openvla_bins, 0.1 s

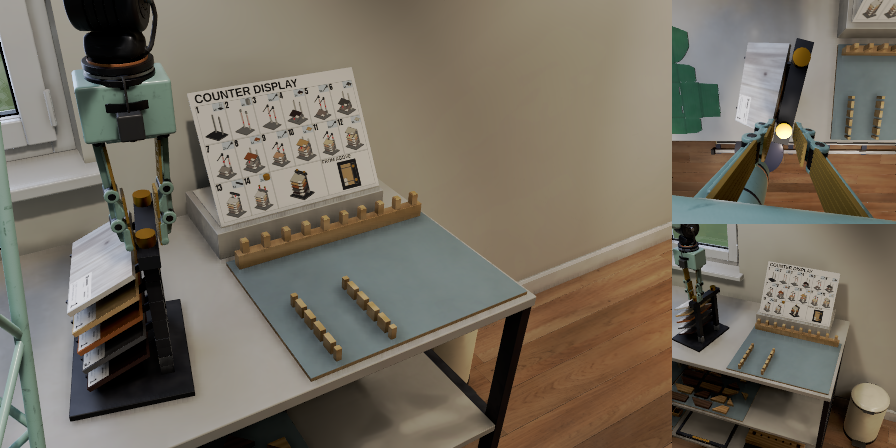R -290 8 937, -3 85 52, 92 -18 34, 37. Base. Camera 809, 2 -85 -53

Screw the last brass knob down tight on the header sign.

128 128 128 129 100 112 54 128 128 128
